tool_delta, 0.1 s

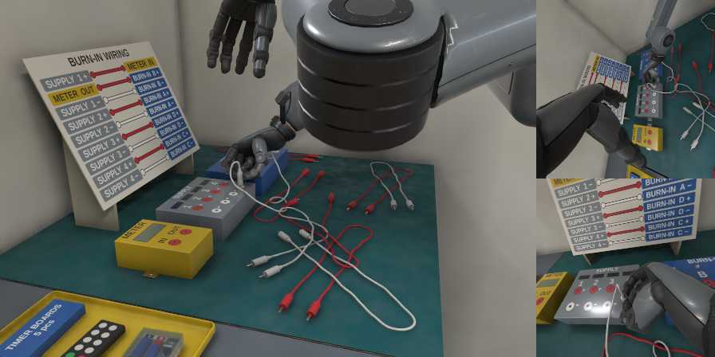R -61 357 953, -24 71 -67, -85 17 49, 0, tips 16 37 107, 25 58 110, 6 45 63, -14 43 56. L -35 91 724, -16 98 -14, 38 -7 -92, 96, tips 17 13 122, 29 -106 123, 6 -107 125, -18 -107 121. Base. Camera 424, 0 35 94, 100 0 0

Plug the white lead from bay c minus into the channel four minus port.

R491502507501499501501t505520489i499481487m500500500r500499501 L499499501500500500500 B500500500
